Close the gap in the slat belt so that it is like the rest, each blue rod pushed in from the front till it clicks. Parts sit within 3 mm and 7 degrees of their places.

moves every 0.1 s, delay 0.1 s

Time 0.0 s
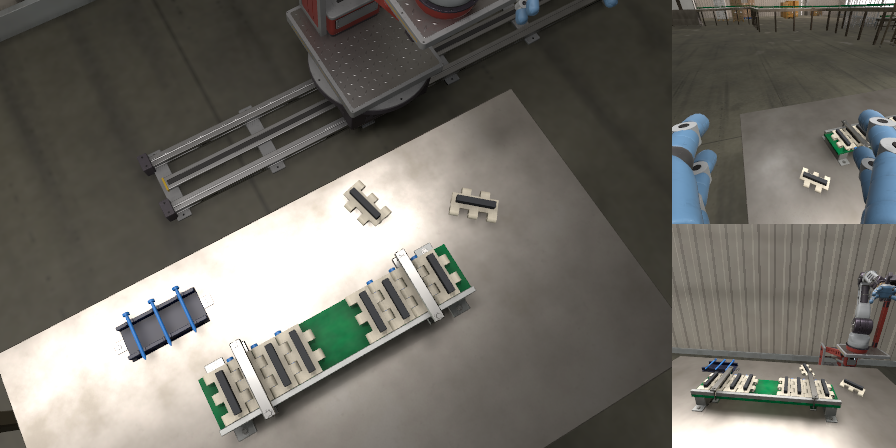C573 R592674387521531407403498477126t518426647i518574647m482574647r482426647e555640536

hold
B500496497
B500486491
B499472482
B499459473
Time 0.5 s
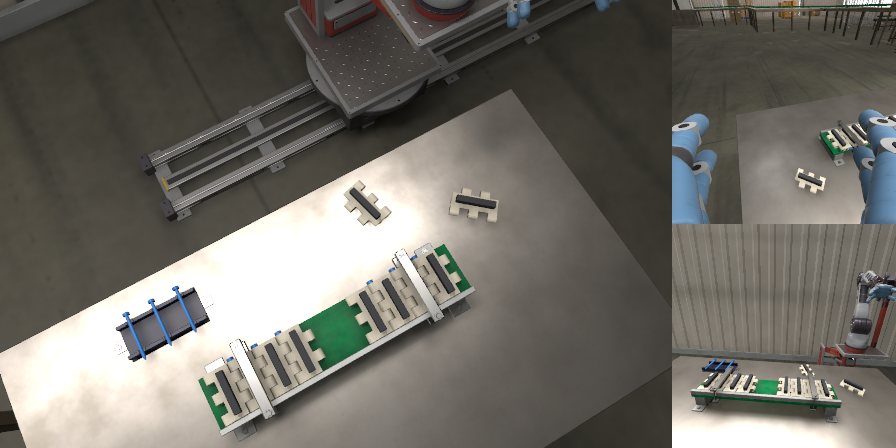C573 R583674383518531407402498480126t518426647i518574647m482574647r482426647e550640533

B500449465
B502441461
B504437459
B505438459
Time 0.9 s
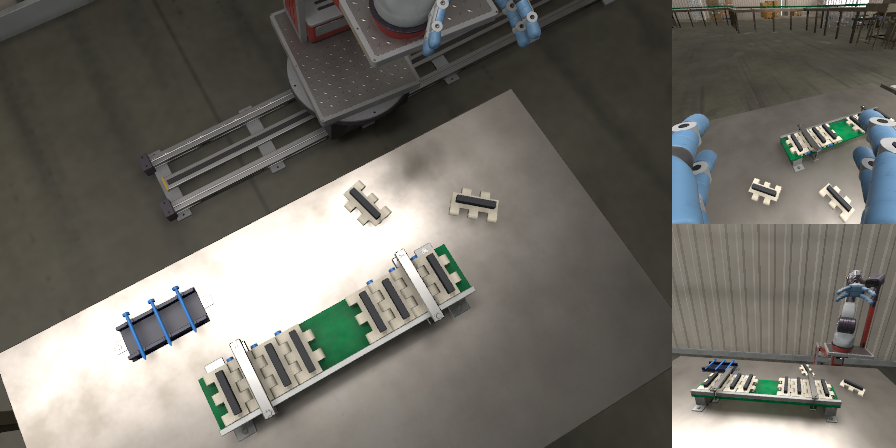C573 R544674366508531405400498491126t518426647i518574647m482574647r482426647e528640519

B506442460
B507449465
B507458472
B506471480
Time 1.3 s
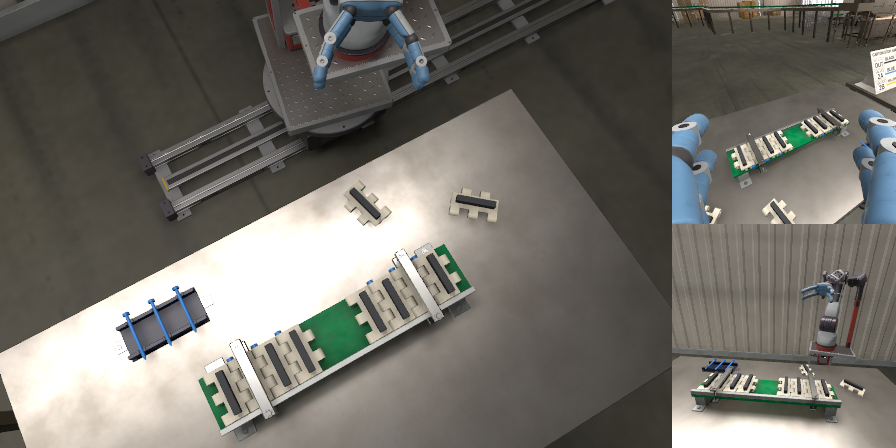C573 R506674353498531405400498501126t518426647i518574647m482574647r482426647e507640506

B504484489
hold
hold
hold
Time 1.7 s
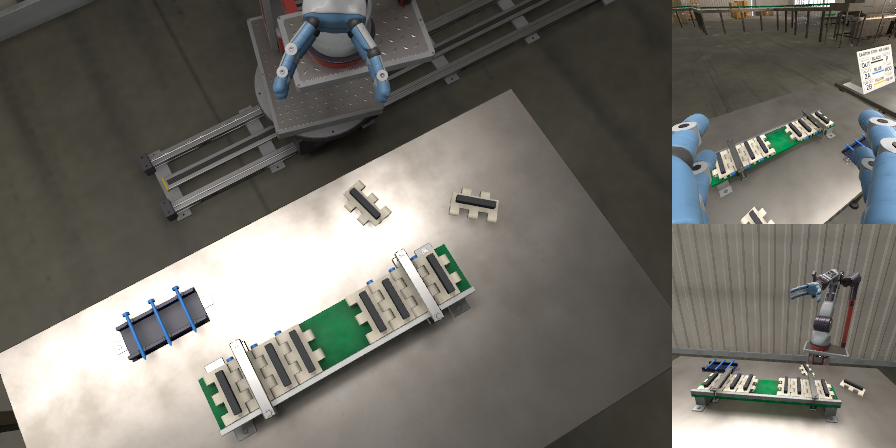C573 R500674351496531405400498503126t518426647i518574647m482574647r482426647e503640504

hold
hold
R503505498502498506500t500502500i500499500m500499500r500501500
R506512495504496512500t500505500i500495500m500495500r500505500
R508527489509494516500t500508500i500492500m500492500r500508500
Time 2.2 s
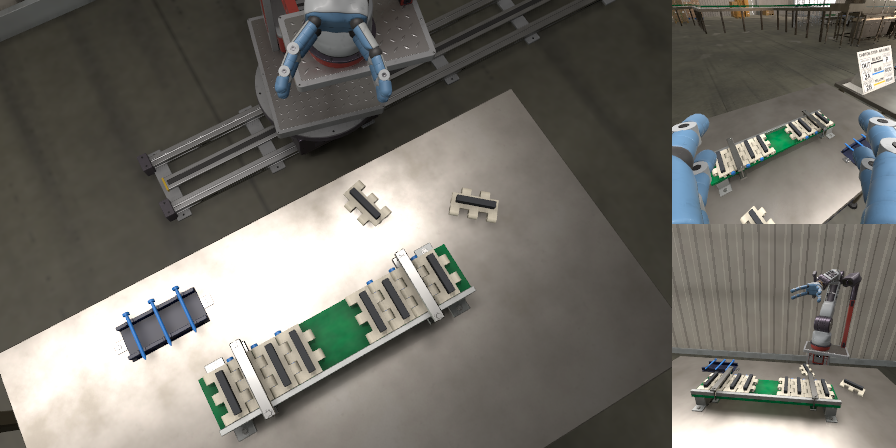C573 R500675350496533406400492501126t518427647i518573647m482573647r482427647e502639502

R510541484514493517500t500510500i500490500m500490500r500510500
R509551482518493515500t500510500i500489500m500489500r500511500
R509553484519493512500t500508500i500489500m500489500r500511500
R509554485519492510500t500506500i500489500m500489500r500511500
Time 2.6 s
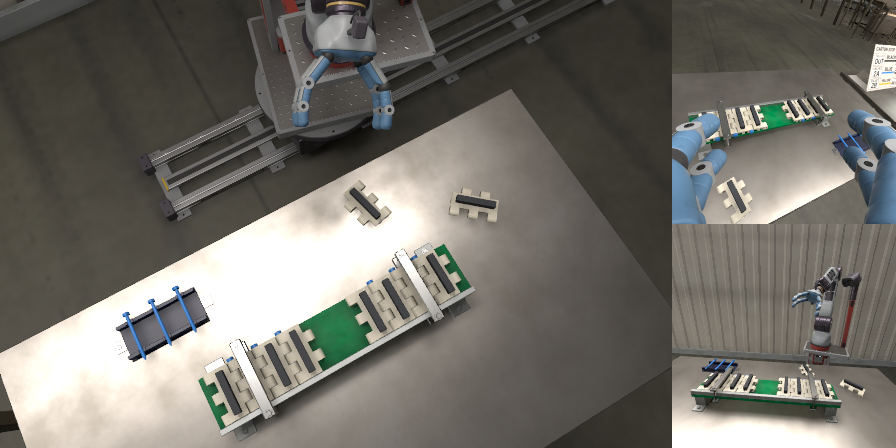C573 R504693344496551414405471487105t518439647i518561647m482561647r482439647e499630485

R509555486520492509500t500505500i500489500m500489500r500511500
R509555488521493507500t500506500i500489500m500489500r500511500
R510555490523493506500t500507500i500496500m500496500r500504500
R510555493524492505500t500508500i500496500m500496500r500504500
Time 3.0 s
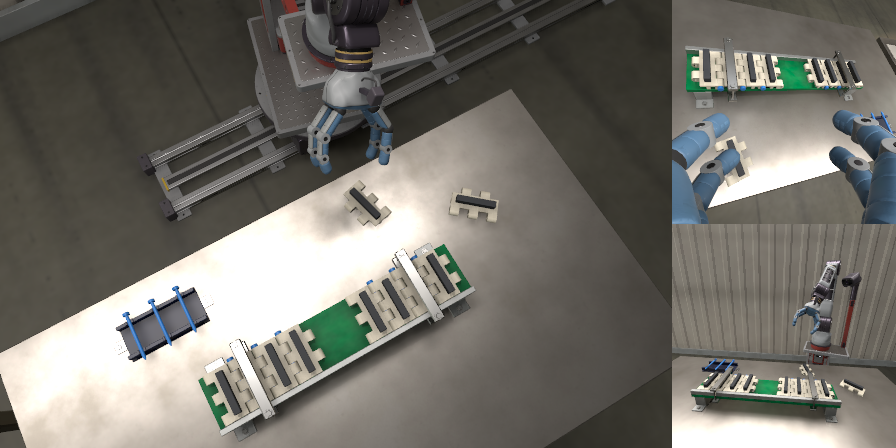C573 R507718339497574433412467467085t518447647i518548647m482548647r482452647e501625460

R510556495525491505500t500505500i500500499m500500499r500500499
R510555497527490504500t500503500i500487499m500487499r500513499
R511554498529490503500t500498500i500499500m500499500r500501500
R510547500528491501500t500501499i500500501m500500501r500500501
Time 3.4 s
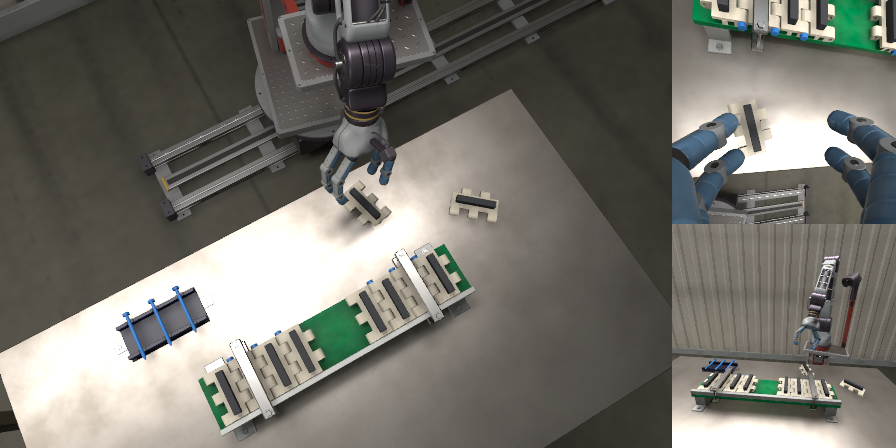C573 R512742338498594465420478445073t518453647i518542646m482542646r482458646e504625430

R509537501524492500500t500503500i500499500m500499500r500501500
R506524502518494500500i500502500m500502500r500498500
R504515501512496500500t500502500
R501507501506498500500
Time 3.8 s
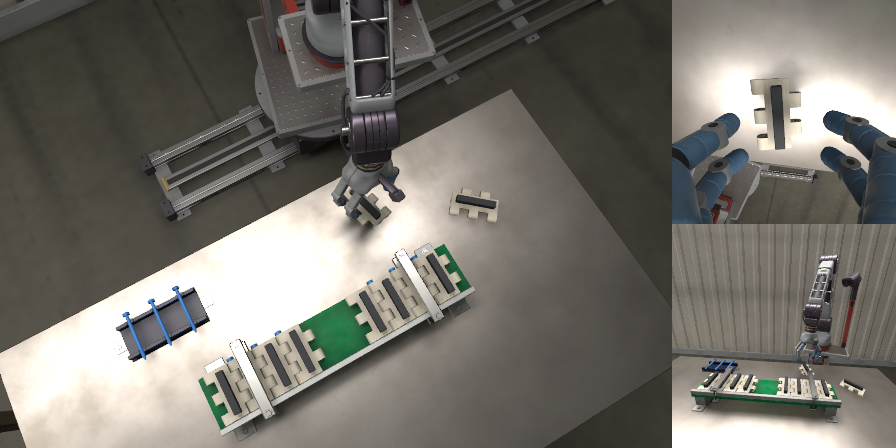C573 R515756340500600497426497433071t518455647i518542647m482542647r482458647e507631411

hold
R500500500
hold
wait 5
R501504500t500504500i500497500m500497500r500503500
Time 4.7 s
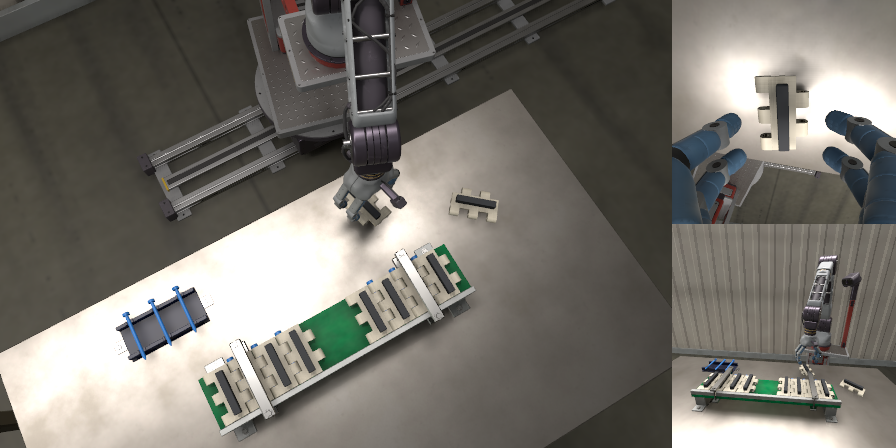C573 R515757340500600500427500432073t518455647i518544647m482544647r482456647e507631409

R501510500t500507500i500493500m500493500r500507500
R501515500501500499500t500510500i500490500m500490500r500510500
R501517500t500511500i500489500m500489500r500511500
R501517500t500511500i500488500m500488500r500512500
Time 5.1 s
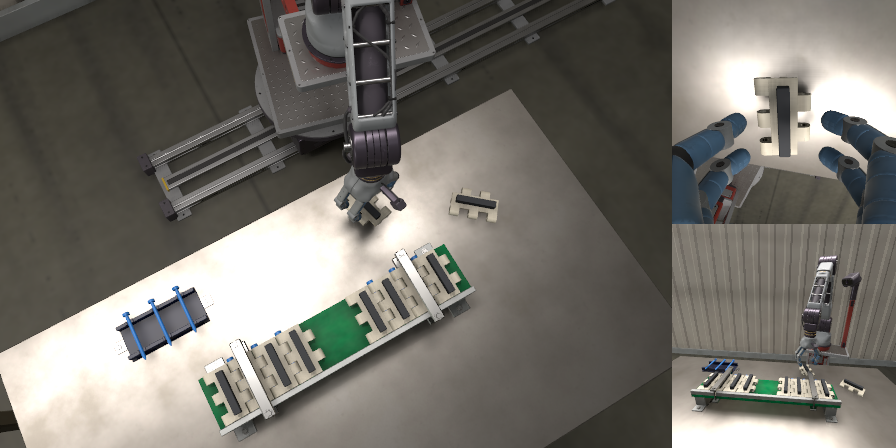C573 R516761340500600500427500432061t518462647i518539647m482539647r482461647e507632407

R500515500t500511500i500488500m500488500r500512500
R500512500t500511500i500488500m500488500r500512500
R500508500t500507498i500489497m500489497r500511497
Rt500501500i500499500m500499500r500501500
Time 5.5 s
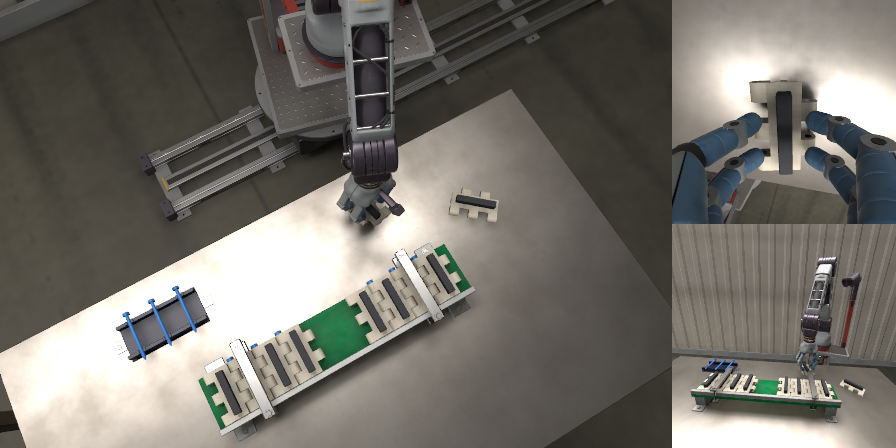C573 R516768340501600500427501432030t518477647i518524647m482524647r482476647e508635402

Rt500501500i500499500m500499500r500501500
Rt500507499i500490498m500490498r500510498
Rt500517494i500476491m500476491r500524491
Rt500500501i500499500m500499500r500501500
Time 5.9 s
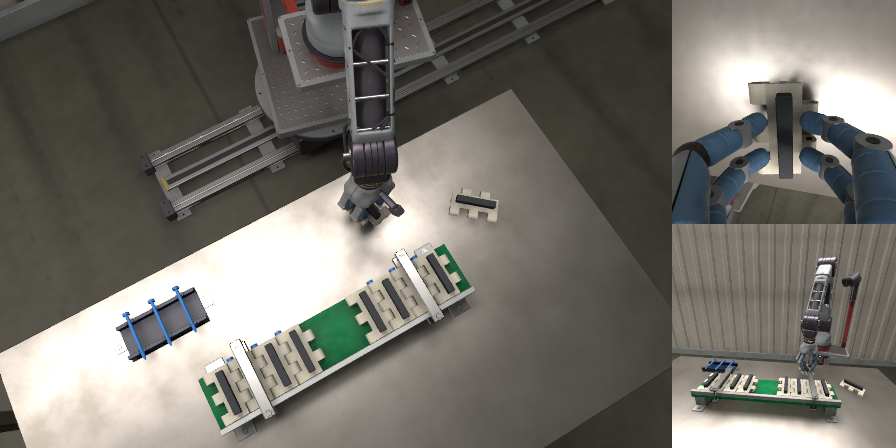C573 R516768339501600500427501432024t518479646i518520646m482520646r482480646e508635401

Rt500495502i500505502m500505502r500495502
Rt500505499i500492498m500490497r500510497
Rt500519492i500474488m500474488r500526488
Rt500527486i500464479m500464479r500536479
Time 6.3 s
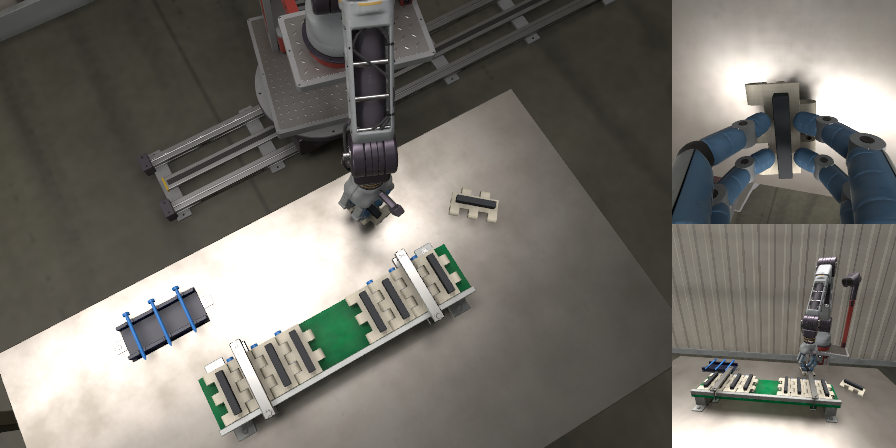C573 R516768340501600500427501432011t518485645i518512644m482513645r482487645e508635401

Rt500523488i500469481
Rt500522488
Rm500468481
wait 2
R497492498500495500500
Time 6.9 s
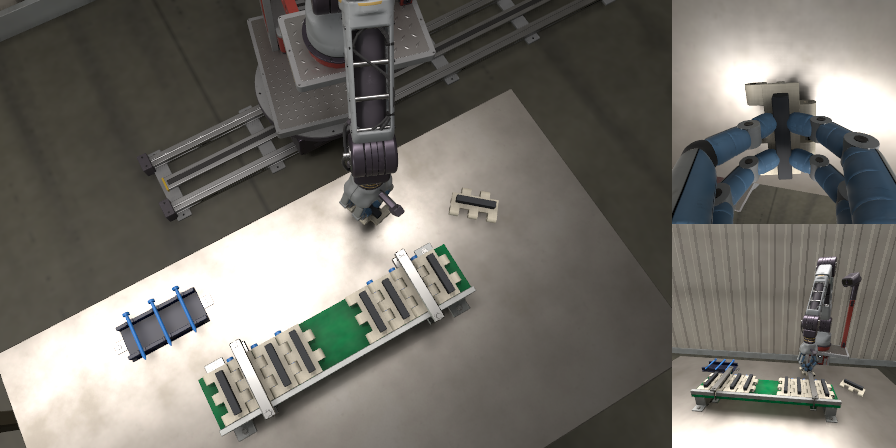C573 R516768340501600500427501432007t518487644i518510644m482511644r482488644e508635401

R494483496500488500500
R490473491500479500500
R489469485500471501500
R489469480500466501500
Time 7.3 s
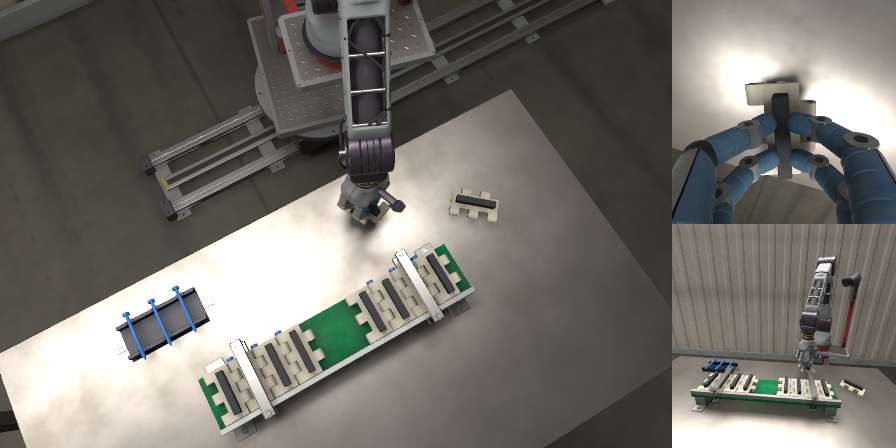C573 R514762338501600500439501420007t518487644i518510644m482511644r482488644e506633405

R491473475500464500500
R492478473500462500500
R493483472500462500500
R494487472500462500500
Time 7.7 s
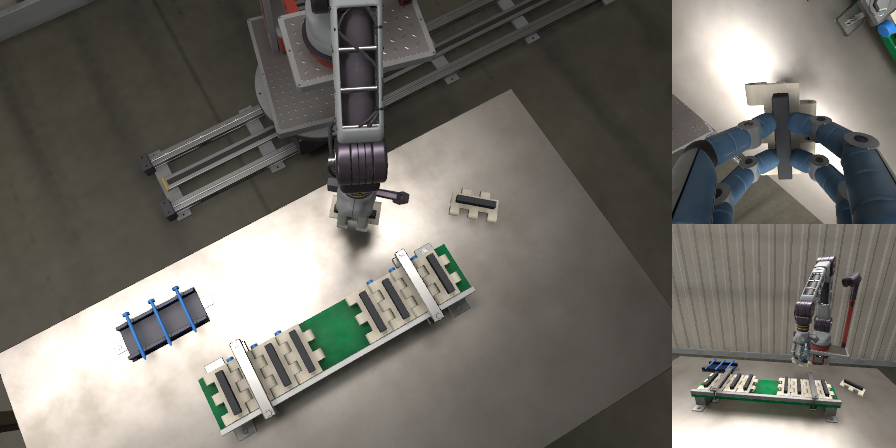C573 R509749326500600500495500400007t518487644i518510644m482511644r482488644e504634403

R495489471500462500500
R496490471500462500500
R497492471500462501500
R497494471500462501500
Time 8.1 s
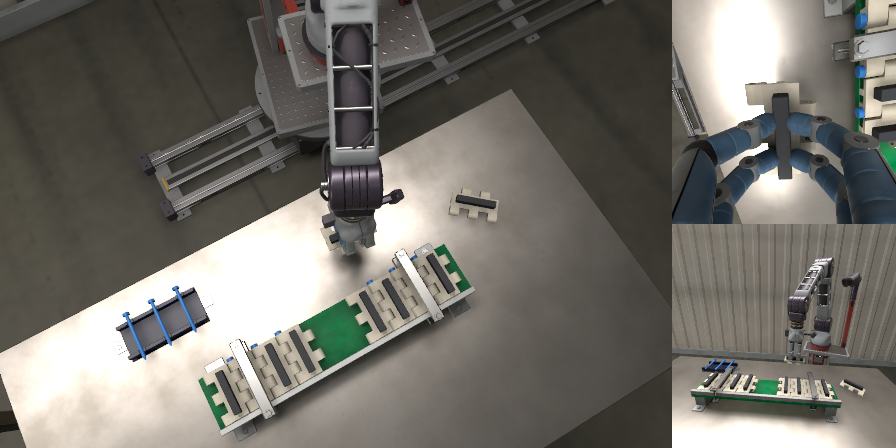C573 R507744314500600500549500413007t518487644i518510644m482511644r482488644e504637396

R497494470500462500500
R497494470500462500500
R498495469500462500500
R498496468500462500500
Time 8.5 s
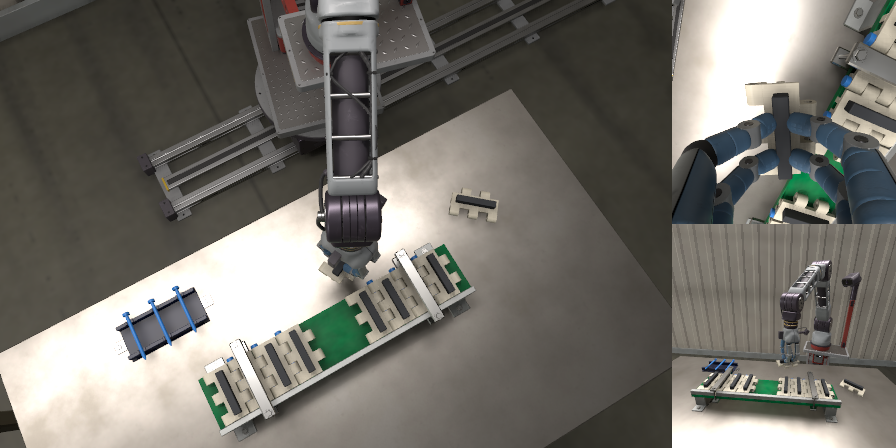C573 R506742301499600500588501452007t518487644i518510644m482511644r482488644e503643387

R497497467500462500500
R498499465499462500500
R500502463500463500500
R502508465500466501500
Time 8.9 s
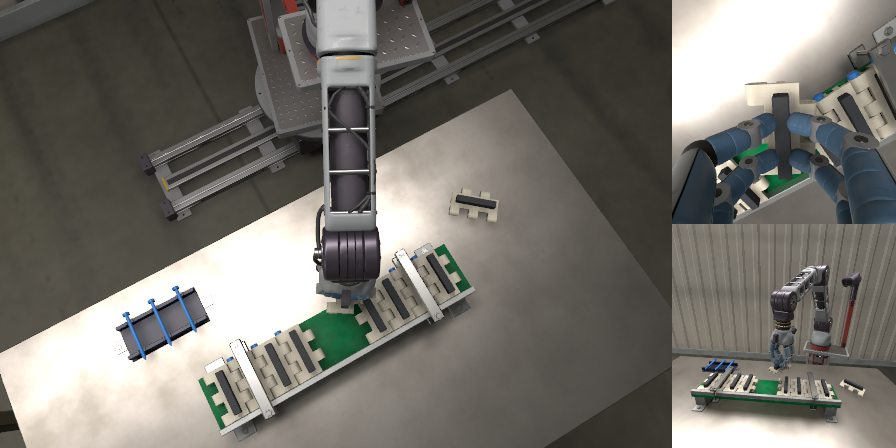C573 R505741287499600500600501506007t518487644i518510644m482511644r482488644e503652375

R503514469500472501500
R504516478499480500500
R504515487499487500500
R502508494499493500500
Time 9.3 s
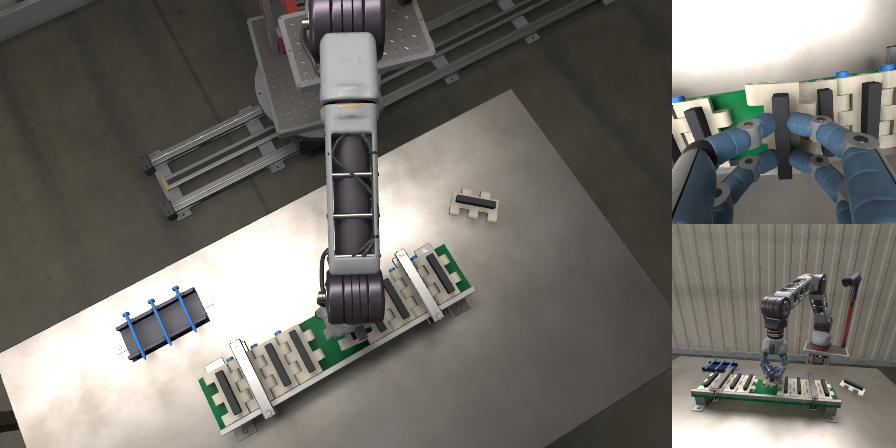C573 R506747275499600500591501542007t518487644i518510644m482511644r482488644e504662367

R501503498
hold
hold
hold
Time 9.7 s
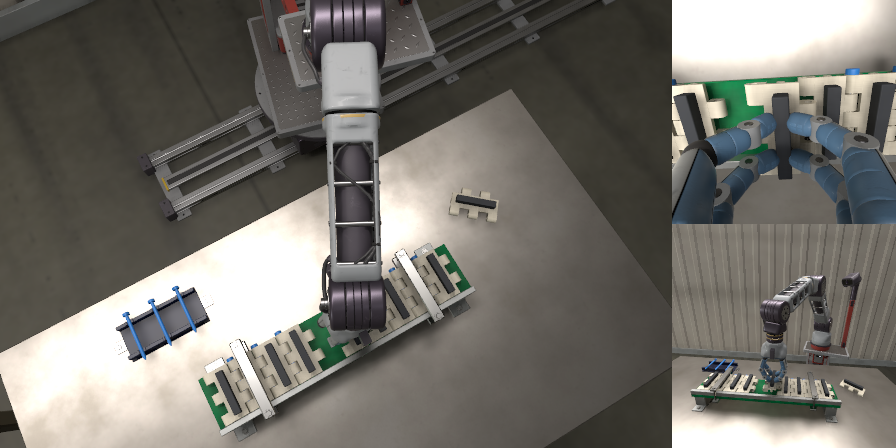C573 R507748274499600500589501545007t518487644i518510644m482511644r482488644e504662366

R500501501
R500502501500499500500
R501503500
R501504500
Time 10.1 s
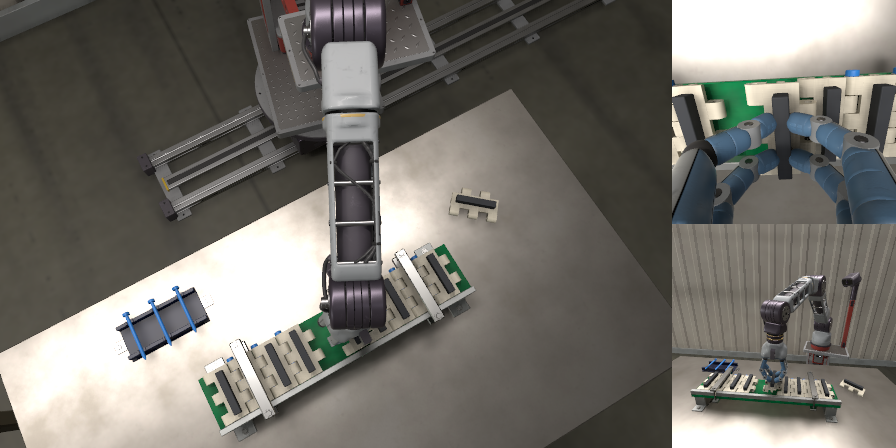C573 R507749275499600499589501546007t518487644i518510644m482511644r482488644e504662366

R500505500
R500504500t500521489m500468480
R500505500
R500505500
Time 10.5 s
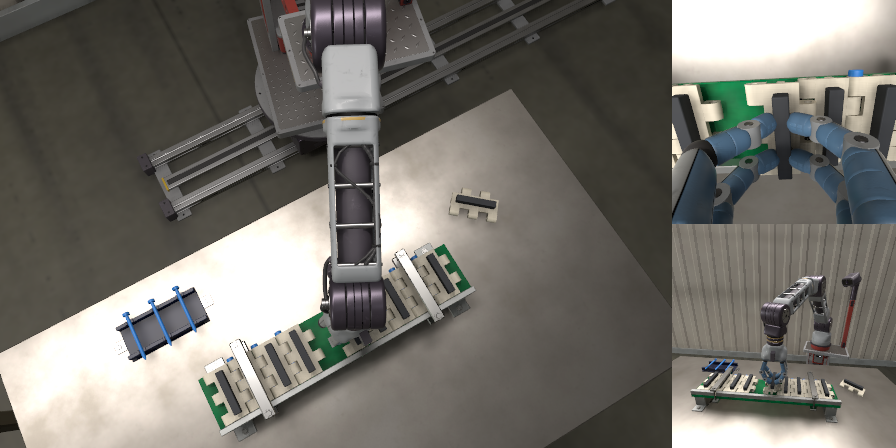C573 R507751274499600499589501546007t518487644i518510644m482511644r482488644e504663366

R500505500
R500504500
R500505500
R500505500
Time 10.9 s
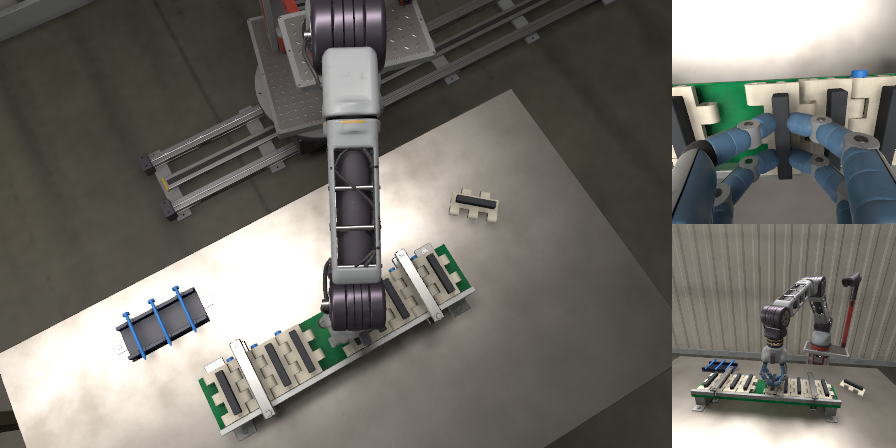C573 R507753274499600499589501546007t518487644i518510644m482511644r482488644e504663365

R500505500
R500504500
R500503500
hold
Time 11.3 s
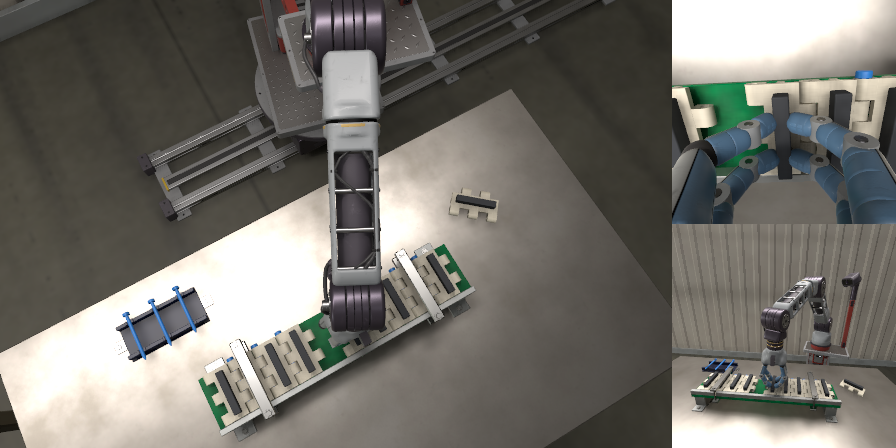C573 R507755274499600499589501546009t518486645i518511644m482512645r482487645e504664365

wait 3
R500501500
hold
hold
Rt500511496i500484493m500482492r500518492
Rt500501500i500499500m500499500r500501500
Rt500499500i500501500m500501500r500499500
hold
Rt500500499i500500499m500500499
Rt500499500i500501500m500501500r500499500
Rt500499500
hold
hold
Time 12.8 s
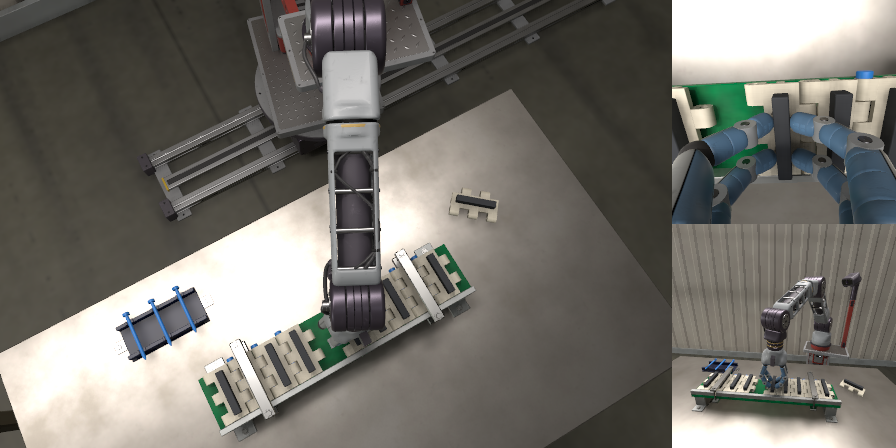C573 R507755274499600500589501546013t518484645i518513644m482514645r482485645e504664365

hold
R501489501499504497500t500498500i500502500m500502500r500498500
R504477504499509494500t500492501i500510501m500509501r500492501
R514469515499516490500t500491501i500511501m500510501r500491501
R526471526500523487500i500510501m500509501r500492501
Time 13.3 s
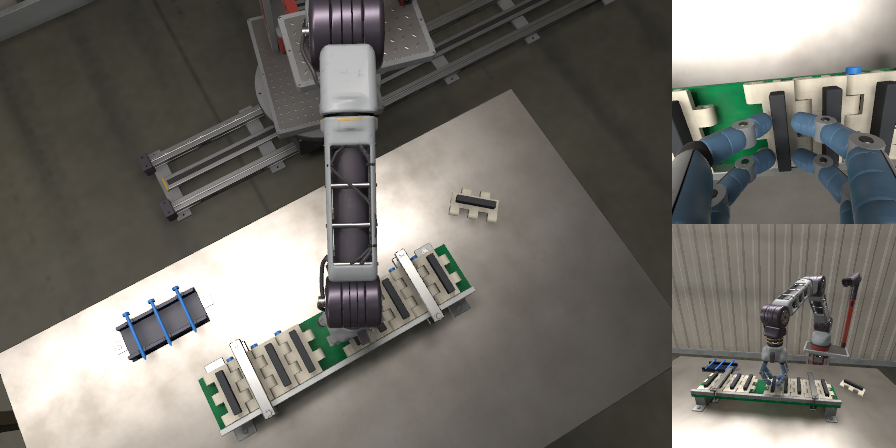C573 R508749276504600498593497538022t518479645i518518645m482519645r482481645e503659369

R535478534501528484500t500497501i500505501m500505501r500495501
R539489537503531482500i500503501
R538495537506532482500
R537497536508532482500
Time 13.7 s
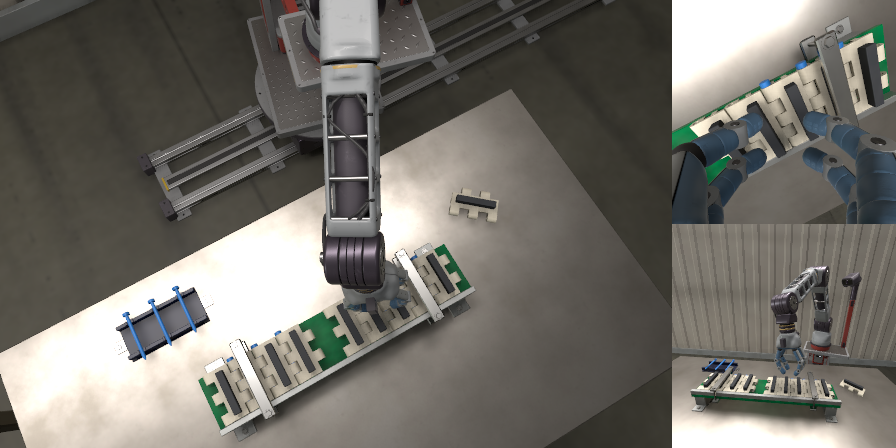C573 R524741290526596494596474497035t518474647i518525646m482525646r482475646e504646384

R536499534510532483500m500501500r500499500
R536499534512532484500
R536500534514532484500
R535500534515531485500
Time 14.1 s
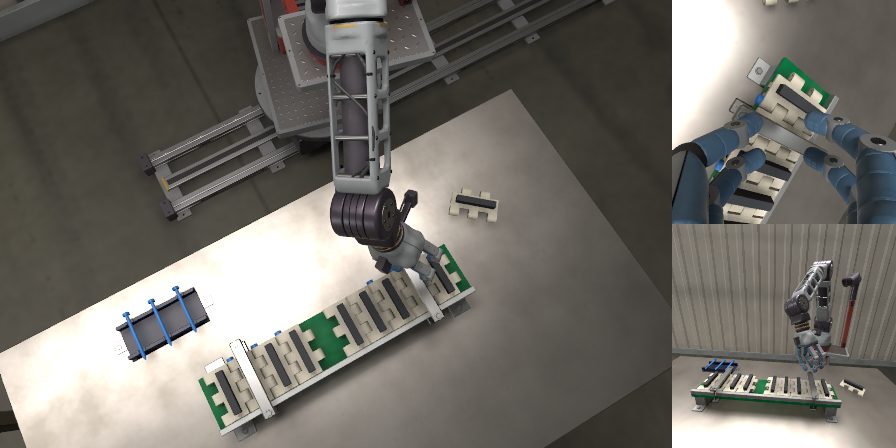C573 R540740305545589491575457449035t518474647i518526646m482526646r482474647e506638394

R536500534516530486500
R537500535518530487500
R539500537519530489500
R541502538520529490500
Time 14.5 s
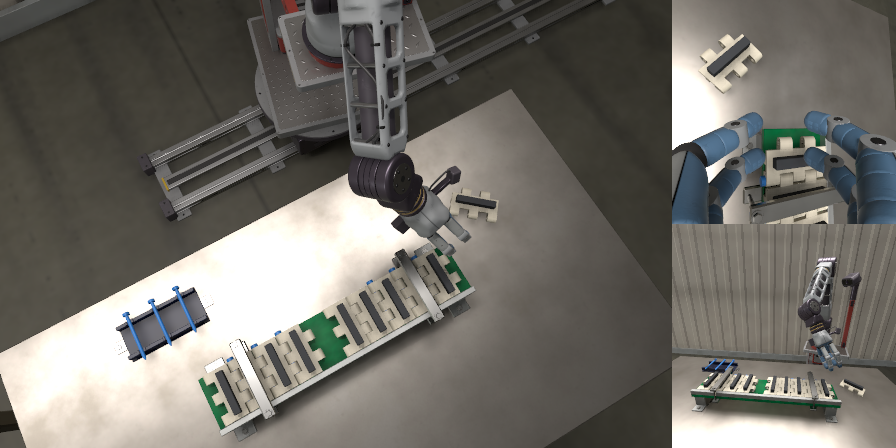C573 R556740319557581488535464414035t518474647i518526646m482526646r482474647e509634404

R542507539520527491500
R541513538519525493500
R533522531516521495500
R522528521513516496500
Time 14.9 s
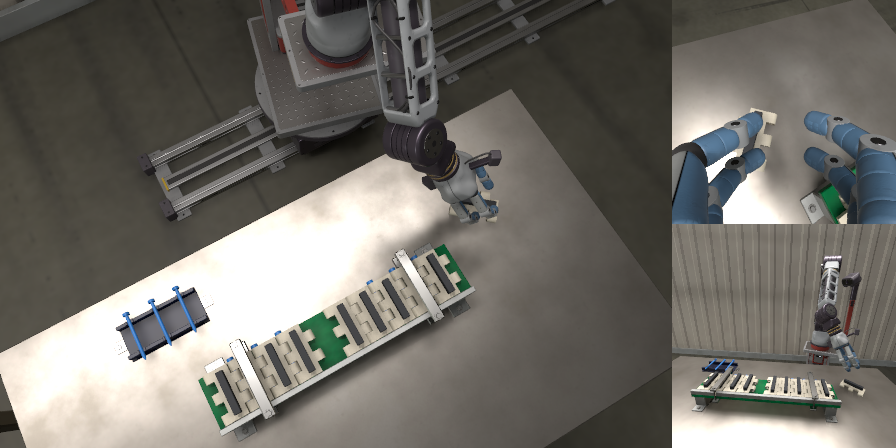C573 R572743334561578488498485401035t518474647i518526646m482526646r482474647e513632410

R511527510509510497500
R504520503505505498500
R500511500502502500500
hold
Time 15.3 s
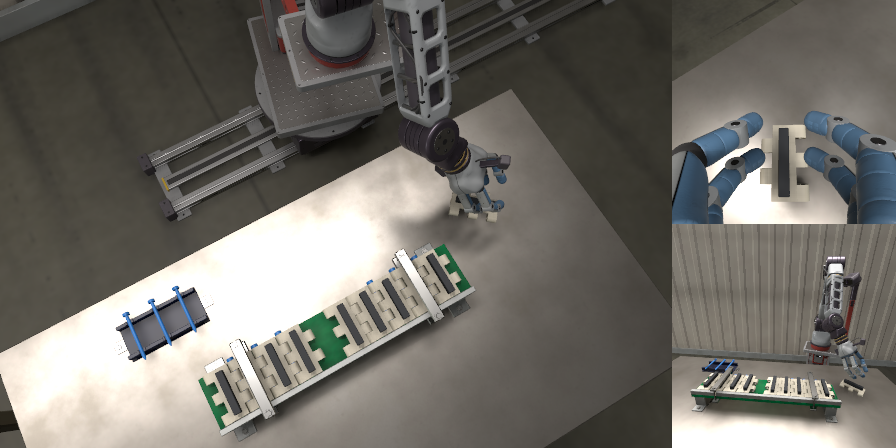C573 R578754339562577488481500402035t518474647i518526646m482526646r482474647e518634405

hold
hold
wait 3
R500499500
hold
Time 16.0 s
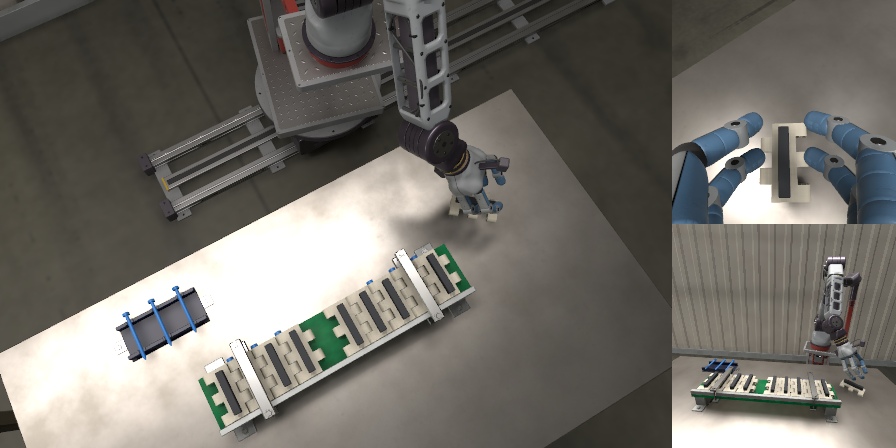C573 R578754339562578488481500402035t518474647i518526646m482526646r482474647e517634405

hold
hold
R500505501
R499511501
R499516501500501499500
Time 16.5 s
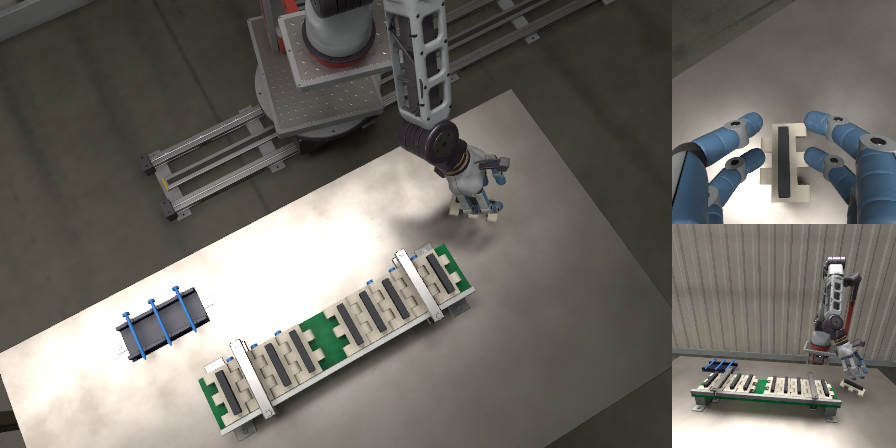C573 R578755339562578488481500402035t518474647i518526646m482526646r482474647e518635404

R499518501
R500517500
R500515500
R500512500
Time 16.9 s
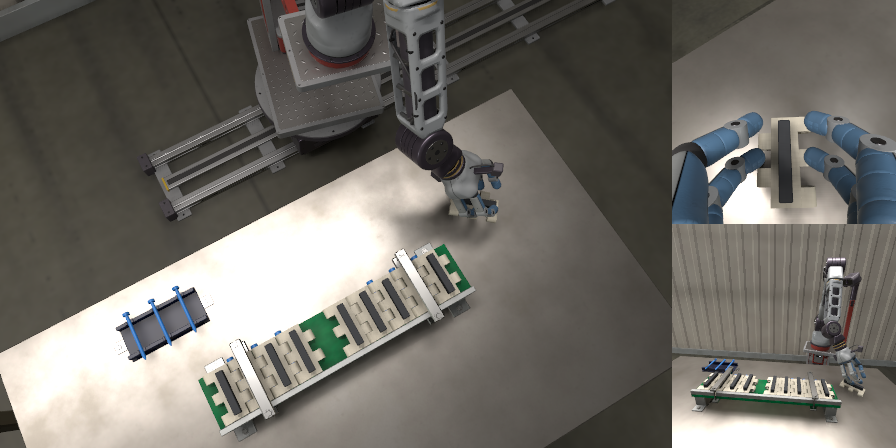C573 R578762339562577488480500402035t518474647i518526646m482526646r482474647e520638399

R500508500
R500504500
hold
hold
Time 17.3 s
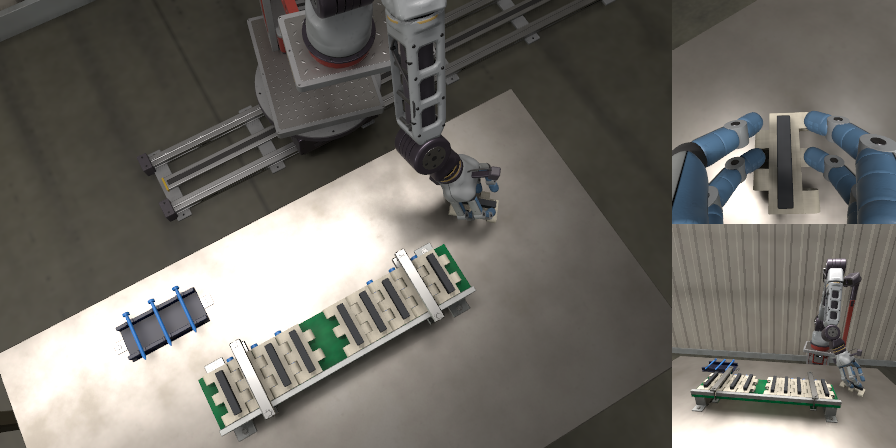C573 R578765340562577487480500402035t518474647i518526646m482526646r482474647e520639397

R500500500
Rm500491500r500509500
Rm500485496r500515496
Rm500485495r500515495
Rm500485495r500515495
Rm500486494r500514494
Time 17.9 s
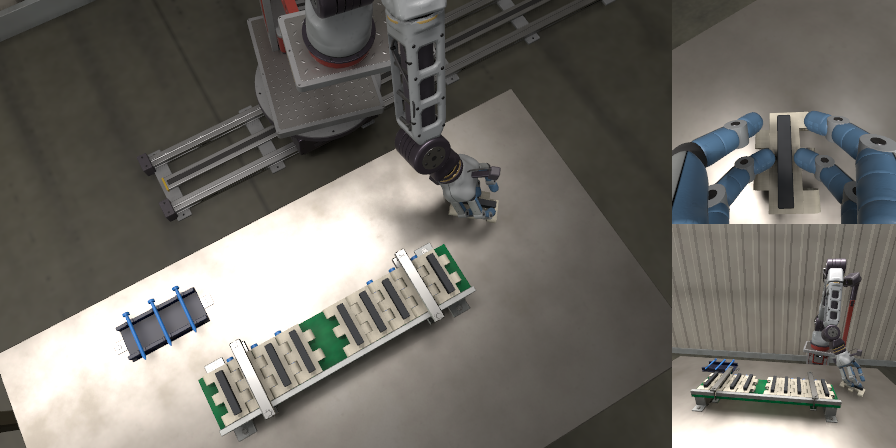C573 R578765340562577487480500402035t518474647i518526646m482514643r482486643e520639397

Rm500486493r500514493
Rr500514493
Rm500487494
Rr500513494
hold
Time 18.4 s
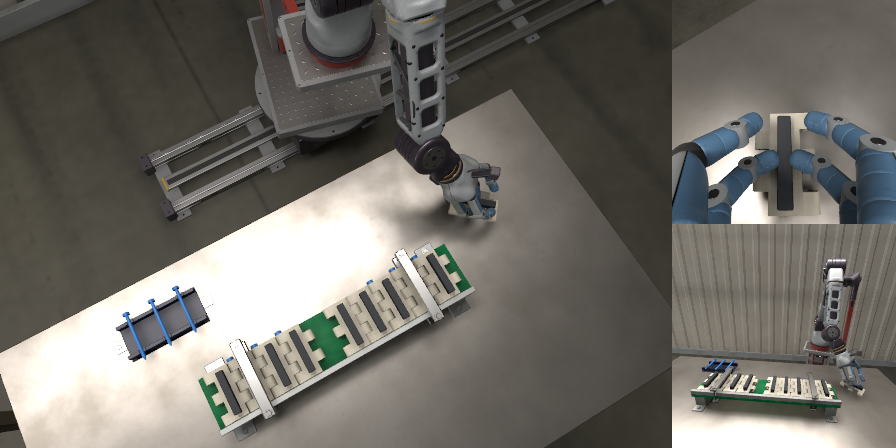C573 R578765340562577487480500402035t518474647i518526646m482513643r482488643e520639397

hold
R497491498500501500500
R492481496500502501500
R485468491500505501500
R478461484501507502500
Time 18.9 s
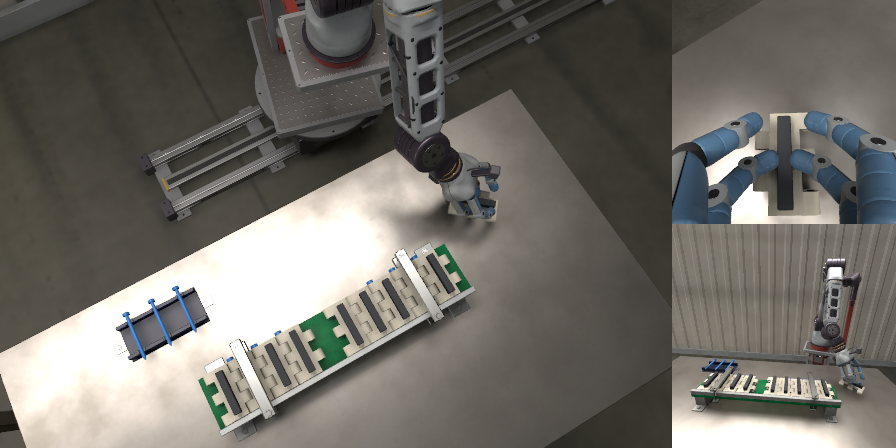C573 R575760338562578486478500403035t518474647i518526646m482513643r482488643e517635402

R469459476501509502500
R463464469501511502500
R458471464501513502500
R456478461501514502500
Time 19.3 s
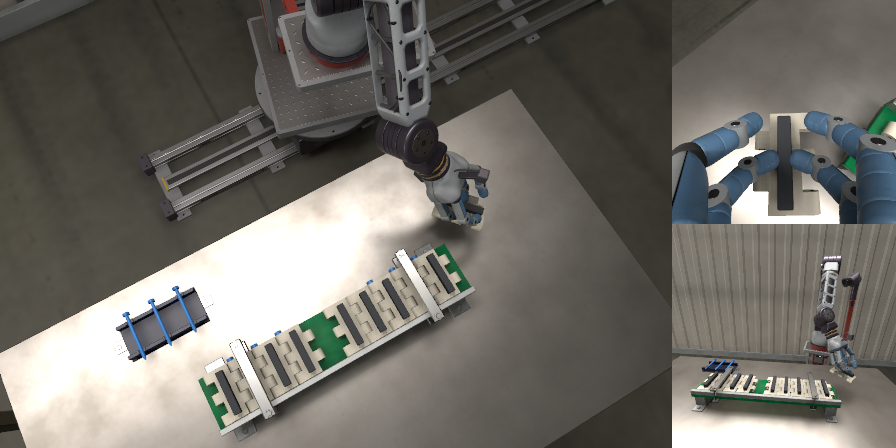C573 R561744327557579478464501407035t518474647i518526646m482513643r482488643e510631410

R455484458501515502500
R455488458500515501500
R455492457499516501500
R455495457499516501500
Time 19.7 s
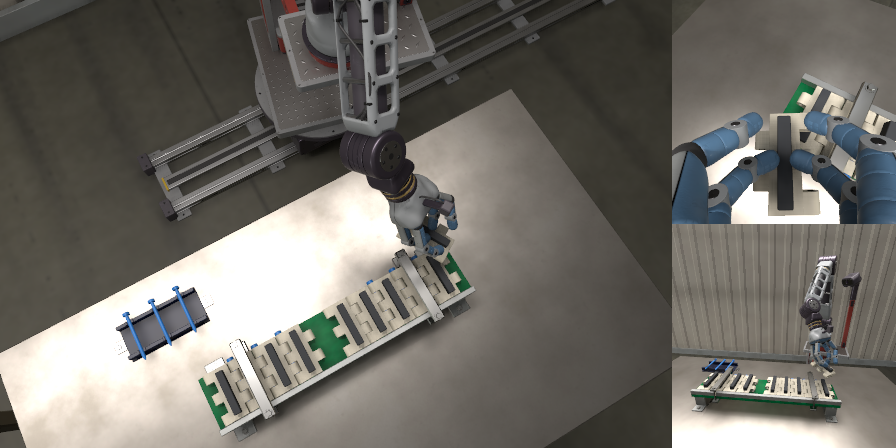C573 R542737309550580468445501417035t518474647i518526646m482513643r482488643e504633406

R455498456499516500500
R454498456499516499500
R455498456498515499500
R455499456498514499500
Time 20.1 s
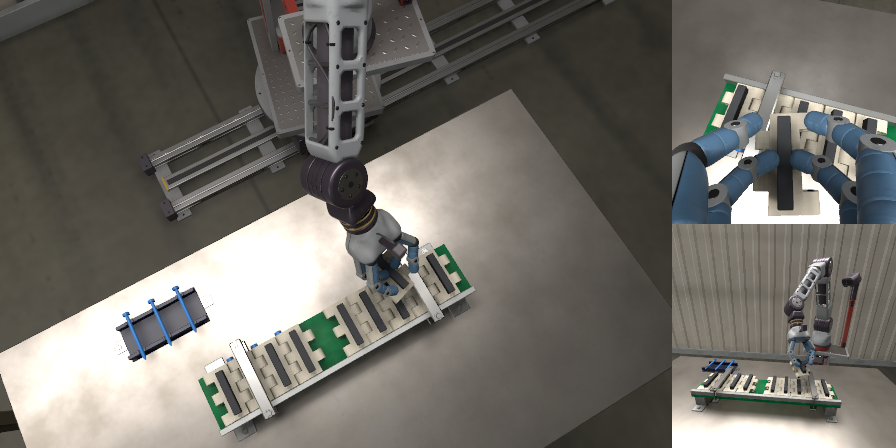C573 R522736290542580456427501432035t518474647i518526646m482513643r482488643e499637397

R455501456498513499500
R456503457498512499500
R462510464498510499500
R471518473498507499500
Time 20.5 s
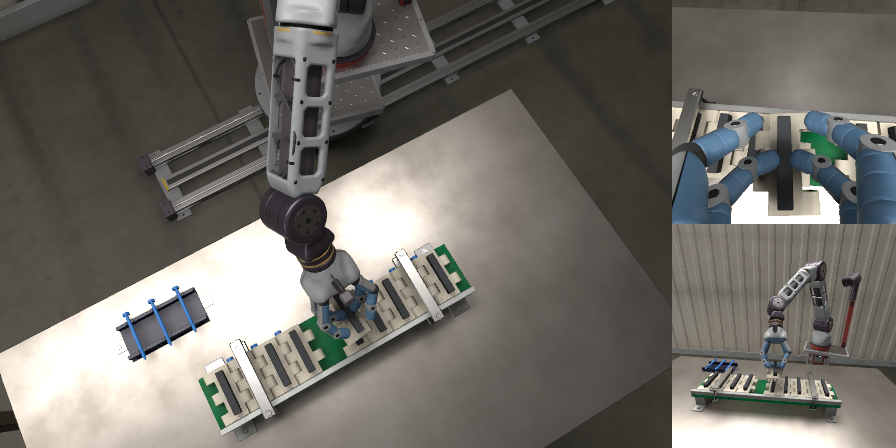C573 R505736274535578449417501444035t518474647i518526646m482513643r482488643e494643388

R484521485498504499500
R494519494499503499500
R499511499
hold
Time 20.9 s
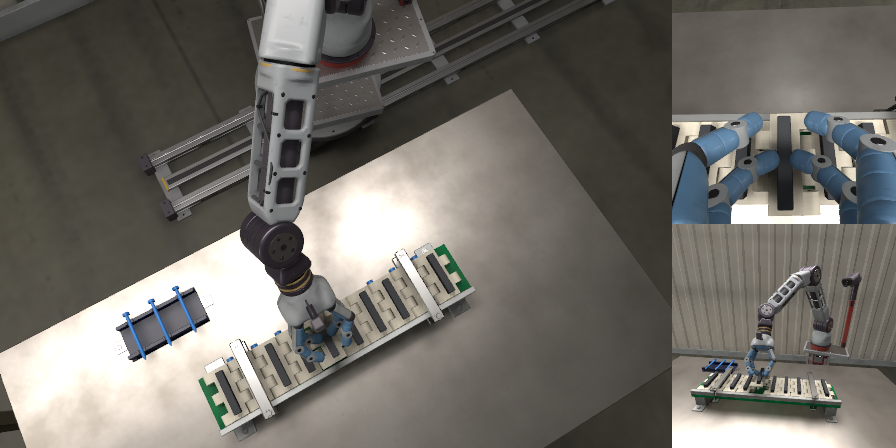C573 R497745266533577445413502451035t518474647i518526646m482513643r482488643e490649381

hold
hold
R501500500500500501500
R501501500
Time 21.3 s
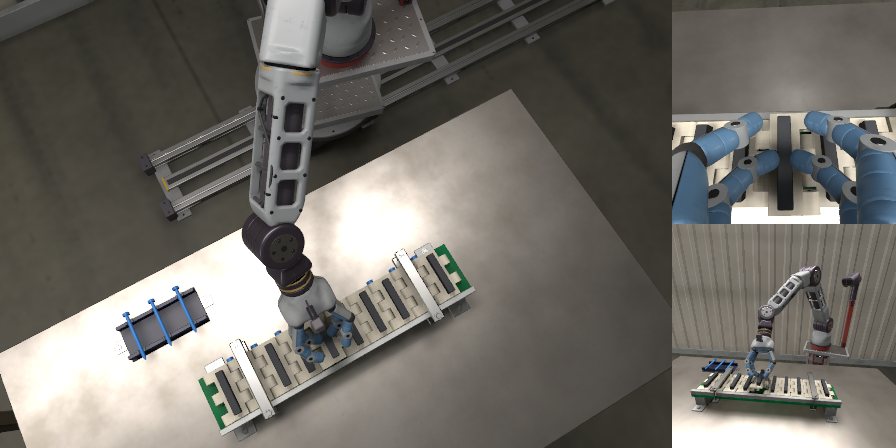C573 R497745266532577445413501451035t518474647i518526646m482513643r482488643e490649381

R501502500
R500504500
R501505500
R500505500
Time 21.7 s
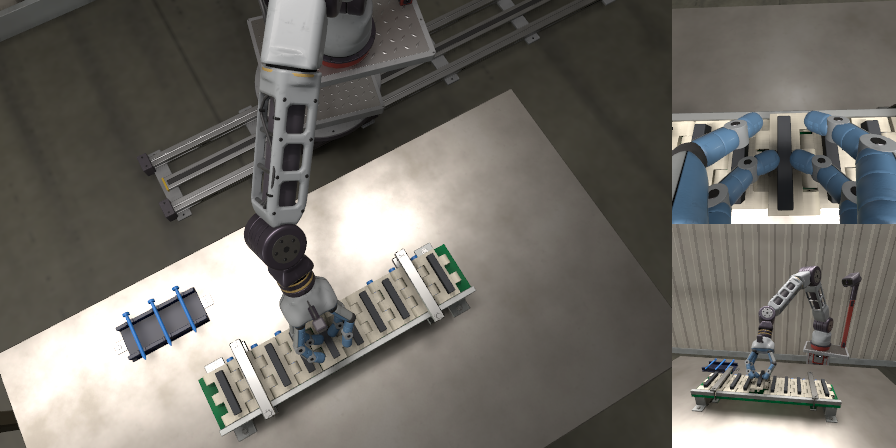C573 R497747266532577445413501451035t518474647i518526646m482513643r482488643e490649380

R500505500
R500505500
R500505500
R500504500
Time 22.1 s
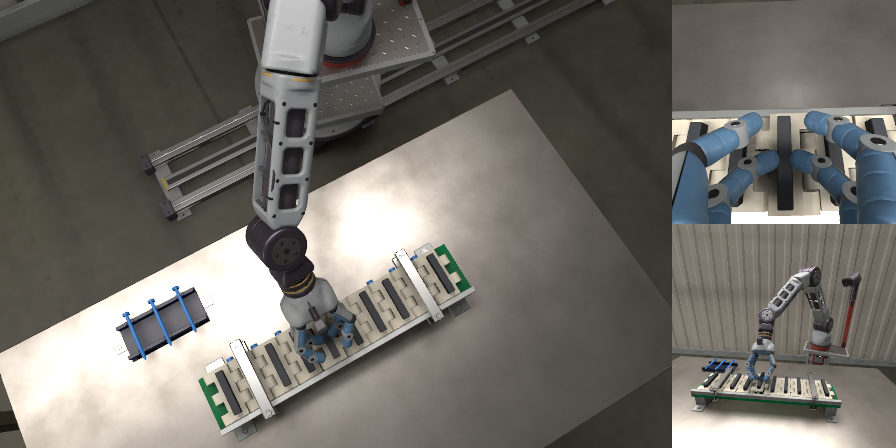C573 R497749266532577445413501451035t518474647i518526646m482513643r482488643e490650379

R500504500
R500504499
R500505499
R500504500
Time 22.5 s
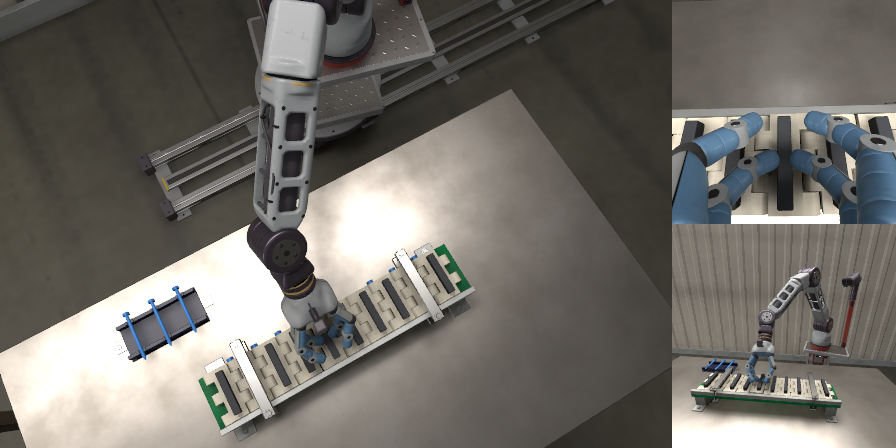C573 R497751265532577445413501451035t518474647i518526646m482513643r482488643e490651378

R500503500
R500502500
hold
hold
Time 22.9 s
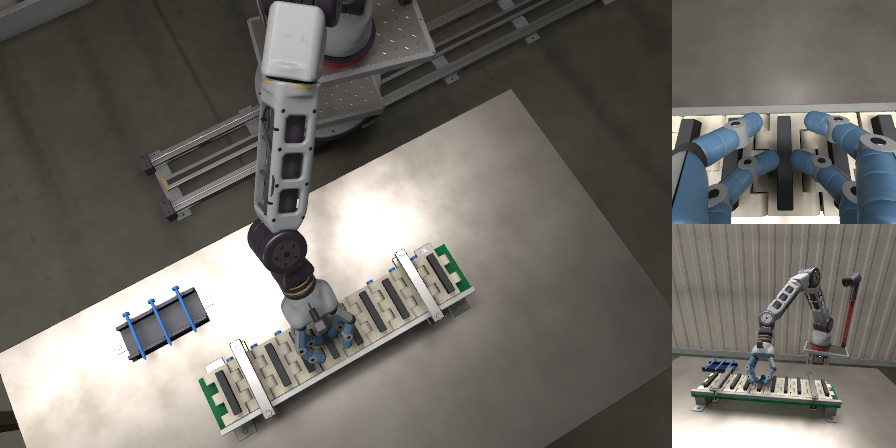C573 R497752266532577445413501451035t518474647i518526646m482513643r482488643e490651378

Rm500506500r500493500
Rm500506498r500494498
Rm500506498r500493498
Rm500508500r500491500
Rm500507503r500493503
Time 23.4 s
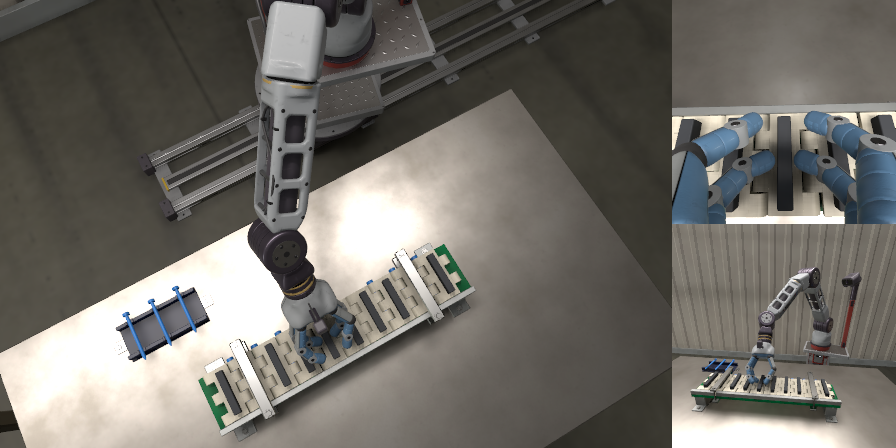C573 R497752265532577445413501451035t518474647i518526646m482518641r482482641e490651378

Rm500503503r500498503
Rm500500503
Rm500499502r500501502
Rm500500502r500500502
